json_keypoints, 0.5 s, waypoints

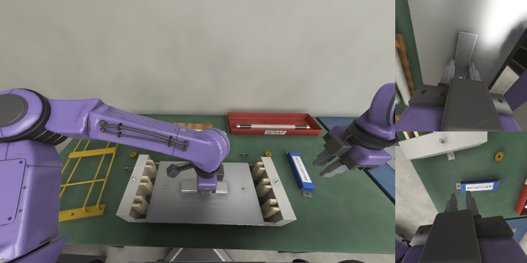R 319 -354 149, 0 0 -100, 100 -2 0, 24. L 307 -24 51, 0 0 -100, -100 2 0, 31. Base. Head 0 46. Camera 131 0 489, 70 0 -72, 0 -100 0
{"right": {"points": [319.2, -354.8, 268.9, 297.2, -353.8, 149.0, 340.8, -354.8, 148.9]}, "left": {"points": [307.0, -24.3, 170.6, 281.4, -23.7, 50.6, 332.8, -24.8, 50.6]}, "base": [0.0, 0.0, 0.000], "head": [-0.001, 0.799]}

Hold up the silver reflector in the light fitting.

{"right": {"points": [318.9, -355.3, 269.5, 296.8, -354.6, 149.6, 340.4, -355.5, 149.4]}, "left": {"points": [306.7, -24.2, 192.6, 297.1, -24.1, 72.6, 317.1, -24.4, 72.6]}, "head": [-0.003, 0.800]}
